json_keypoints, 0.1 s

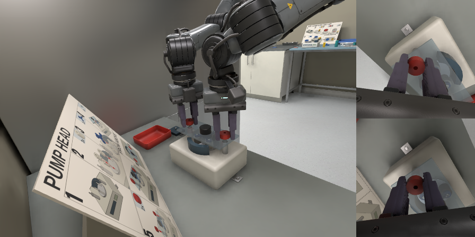R 616 -64 949, 0 0 -100, -90 44 0, 27. L 616 72 950, 0 0 -100, 68 -74 -1, 26. Base. Camera 963 338 1199, -55 -73 -41, -76 64 -12
{"right": {"points": [616.1, -64.7, 1068.7, 637.0, -74.7, 948.6, 594.9, -54.1, 948.7]}, "left": {"points": [616.2, 71.2, 1069.9, 631.6, 54.8, 949.8, 600.3, 88.8, 950.0]}, "base": [0.0, 0.0, 0.000]}

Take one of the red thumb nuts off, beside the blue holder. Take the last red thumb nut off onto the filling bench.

{"right": {"points": [616.2, -64.6, 1068.6, 635.3, -63.0, 948.6, 596.6, -65.7, 948.7]}, "left": {"points": [616.1, 71.7, 1069.6, 634.3, 65.9, 949.6, 597.9, 78.1, 949.6]}}
